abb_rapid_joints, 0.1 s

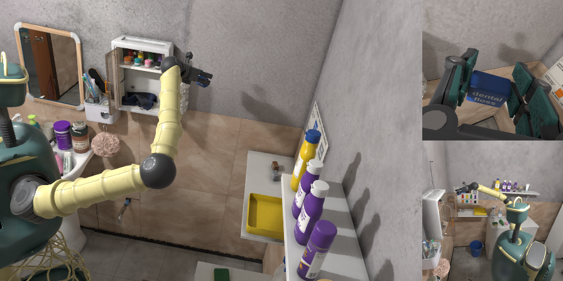R joints 126 40 90 96 74 63 49, 857 -104 1508, 88 23 -42, 26 -97 0, 49. Torso joints 630. Base. Camera 15 -1268 2110, 52 65 -55, 82 -57 11
MoveAbsJ [126.3,40.4,89.7,95.6,74.0,62.7,49.3], vmax, fine, tool0;
g_MoveTo 49.0;
Set_torso [630.4];
Set_base [0.0,0.0,0.0];

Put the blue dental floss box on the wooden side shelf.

MoveAbsJ [124.4,42.6,88.1,97.0,70.0,63.0,52.1], vmax, fine, tool0;
g_MoveTo 43.0;
Set_base [-0.3,0.0,0.0];
